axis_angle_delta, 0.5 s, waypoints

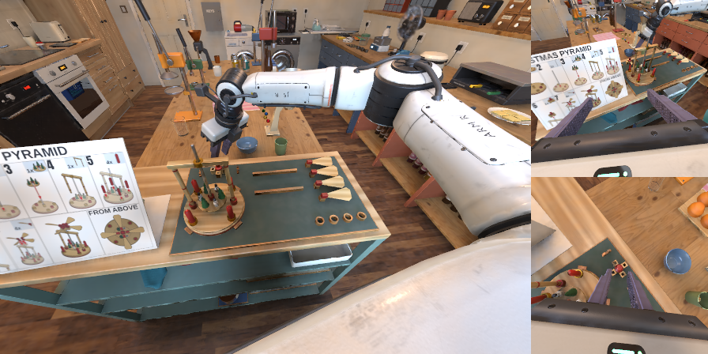R 633 -49 118, 36 22 -91, 52 -85 0, 36. L 306 345 261, 65 -51 -56, -54 -83 12, 128. Base. Head -21 47. Camera 145 -28 496, 64 -24 -73, -35 -94 0

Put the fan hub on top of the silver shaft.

right position: 2.1 1.4 -5.3
left position: 0.0 0.0 0.0
base: 0.0 0.0 0.0
